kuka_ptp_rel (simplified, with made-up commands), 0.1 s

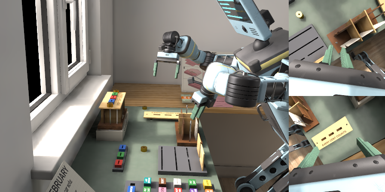R joints 100 54 -42 98 -87 103 -31, 537 -309 223, 12 34 -93, 95 -32 0, 110. L joints 132 48 -97 138 -102 70 48, 409 119 147, 28 -27 -92, -70 -72 0, 24. Torso joints 348. Base. Camera 572 1526 634, 4 -96 -28, -100 -5 2

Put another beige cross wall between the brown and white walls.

L: PTP_REL {A1 -0.26, A2 2.42, A3 0.18, A4 -0.55, A5 2.81, A6 -0.73, A7 -7.76}
